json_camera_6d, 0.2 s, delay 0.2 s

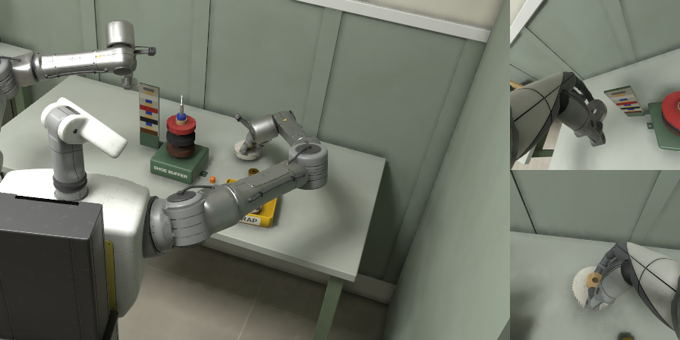R -27 -81 2011, -48 52 71, 54 -46 70, 15, tips 16 28 122, 18 72 123, 7 47 73, -11 44 65. L -386 -266 1774, -11 79 60, 14 61 -78, 26, tips 15 -20 122, 17 -77 124, 7 -49 68, -11 -47 60. Base. Camera 1929, 10 -79 -60
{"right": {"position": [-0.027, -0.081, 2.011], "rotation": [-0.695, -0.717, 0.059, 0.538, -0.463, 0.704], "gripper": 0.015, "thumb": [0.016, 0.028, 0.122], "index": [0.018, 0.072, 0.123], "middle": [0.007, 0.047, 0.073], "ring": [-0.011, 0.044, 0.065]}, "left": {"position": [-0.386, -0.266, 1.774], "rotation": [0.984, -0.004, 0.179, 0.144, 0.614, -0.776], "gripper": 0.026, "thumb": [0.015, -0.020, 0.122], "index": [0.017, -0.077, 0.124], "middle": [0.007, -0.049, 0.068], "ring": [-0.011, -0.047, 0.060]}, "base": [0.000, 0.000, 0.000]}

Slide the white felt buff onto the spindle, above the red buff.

{"right": {"position": [-0.052, -0.139, 1.947], "rotation": [-0.757, -0.652, -0.033, 0.415, -0.519, 0.748], "gripper": 0.001, "thumb": [0.017, 0.041, 0.118], "index": [0.020, 0.059, 0.118], "middle": [0.007, 0.048, 0.068], "ring": [-0.011, 0.045, 0.061]}, "left": {"position": [-0.387, -0.267, 1.773], "rotation": [0.984, -0.004, 0.179, 0.144, 0.614, -0.776], "gripper": 0.012, "thumb": [0.018, -0.031, 0.120], "index": [0.019, -0.066, 0.120], "middle": [0.007, -0.049, 0.068], "ring": [-0.011, -0.047, 0.060]}, "base": [0.000, 0.000, 0.000]}
